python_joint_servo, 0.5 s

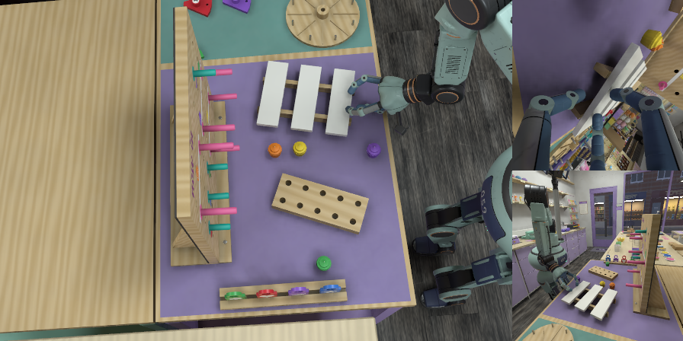R joints 55 54 131 -40 -62 -2, 353 -322 41, 77 -19 -60, 59 -14 80, 43, tips 0 -29 146, 25 15 146, -25 15 146. Torso joints 302. Base. Camera 573 342 1368, 3 -35 -94, -100 6 -6
arm.servo_j([0.959, 0.940, 2.282, -0.704, -1.084, -0.039])
arm.gripper.move(0.043)
arm.move_thumb(0.000, -0.029, 0.146)
arm.move_index(0.025, 0.015, 0.146)
arm.move_middle(-0.025, 0.015, 0.146)
torso.move(0.302)
base.move(0.000, 0.000, 0.000)

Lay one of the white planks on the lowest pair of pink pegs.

arm.servo_j([0.904, 0.936, 2.222, -0.671, -1.036, 0.009])
arm.move_index(0.026, 0.015, 0.146)
